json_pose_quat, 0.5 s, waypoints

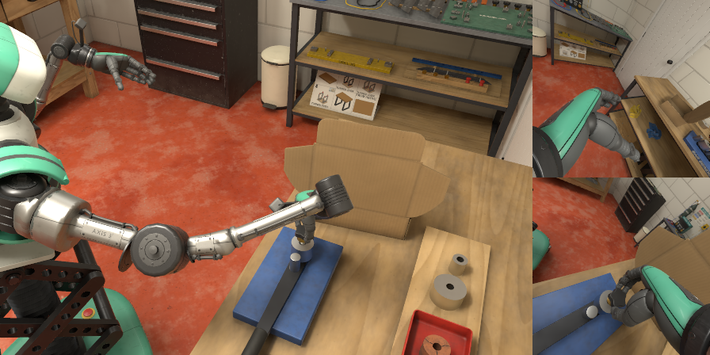R 575 -445 125, 0 0 -100, 34 94 0, 32, tips 15 24 124, 24 72 125, 7 70 125, -10 42 56, -22 42 51. L 427 217 222, 28 -85 -45, -91 -38 14, 96, tips 15 12 123, 21 -106 124, 4 -106 125, -13 -107 122, -28 -104 102. Base. Camera 123 -1014 891, 40 65 -65, 86 -51 1
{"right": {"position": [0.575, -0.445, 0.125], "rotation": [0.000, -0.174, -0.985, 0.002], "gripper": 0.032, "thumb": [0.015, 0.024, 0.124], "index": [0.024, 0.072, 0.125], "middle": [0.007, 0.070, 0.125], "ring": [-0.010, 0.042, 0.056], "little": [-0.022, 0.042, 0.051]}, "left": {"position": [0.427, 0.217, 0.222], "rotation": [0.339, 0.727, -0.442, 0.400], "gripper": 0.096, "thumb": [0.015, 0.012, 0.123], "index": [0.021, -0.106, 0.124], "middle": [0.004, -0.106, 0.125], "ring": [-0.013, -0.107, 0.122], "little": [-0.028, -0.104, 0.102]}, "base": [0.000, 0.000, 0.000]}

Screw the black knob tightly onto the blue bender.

{"right": {"position": [0.575, -0.445, 0.116], "gripper": 0.017, "thumb": [0.016, 0.039, 0.120], "index": [0.023, 0.062, 0.123], "middle": [0.006, 0.064, 0.123], "little": [-0.021, 0.041, 0.052]}}
